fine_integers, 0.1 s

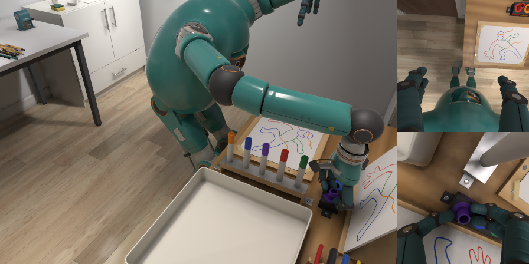R 615 -434 832, -3 8 -100, -58 81 8, 27, tips 0 -23 130, 12 22 131, -12 21 131. L 371 23 1128, 0 0 -100, 0 -100 0, 126, tips 0 75 145, 12 -74 147, -12 -74 147. Base. Camera 594 -1041 1424, -42 68 -60, 86 51 -1
61524,-43382,83153,9467,-29834,-1336,2733,0,-2289,12964,1152,2163,13089,-1151,2144,13088,37150,2325,112759,31411,16,7,12610,0,7514,14544,1151,-7403,14656,-1152,-7404,14655,0,0,0

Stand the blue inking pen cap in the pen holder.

61523,-43381,83453,9468,-29834,-1337,2760,0,-2280,12966,1151,2216,13082,-1151,2198,13084,37151,2325,112758,31411,16,7,12610,0,7514,14544,1151,-7403,14656,-1152,-7404,14655,2,-1,0
